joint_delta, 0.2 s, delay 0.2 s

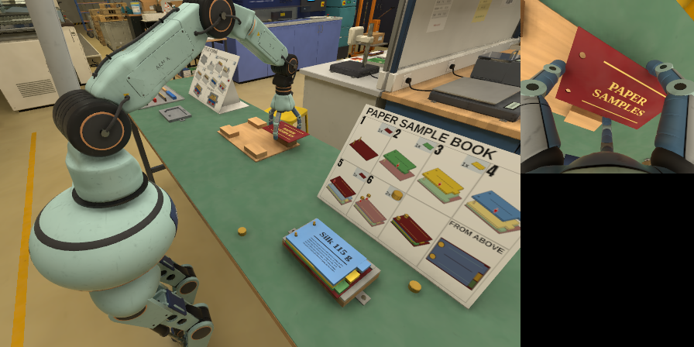R joints -18 51 70 -1 54 100, 591 197 61, 0 2 -100, 15 -99 -2, 123, tips 0 -71 147, 60 34 147, -60 34 147. Torso joints 307. Base. Camera 66 -624 527, 37 73 -58, 88 -47 -2

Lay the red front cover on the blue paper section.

R533367706504425470485t500506501i487494502m513496502 B500500500
